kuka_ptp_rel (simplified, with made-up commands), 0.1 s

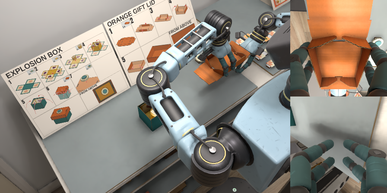R joints 81 79 -104 102 -51 59 -88, 413 -261 901, -2 66 -75, 3 -75 -66, 15, tips 18 -16 131, 19 16 131, -19 15 131, -19 -15 131. L joints 88 -1 -82 84 -93 85 86, 409 -142 1017, 2 -21 -98, 100 3 1, 94, tips 19 56 133, 19 -54 134, -19 -52 133, -19 55 134. Torso joints 714. Base. Camera -110 489 1870, 53 -29 -80, -57 -82 -8

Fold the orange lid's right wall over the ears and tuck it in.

R: PTP_REL {A1 0.21, A2 0.24, A3 0.15, A4 0.12, A5 -0.01, A6 0.35, A7 0.15}
R: GRIP(14.8)
L: PTP_REL {A1 -1.71, A2 -0.45, A3 -1.90, A4 -0.82, A5 -1.21, A6 -1.30, A7 -0.41}
L: GRIP(79.2)
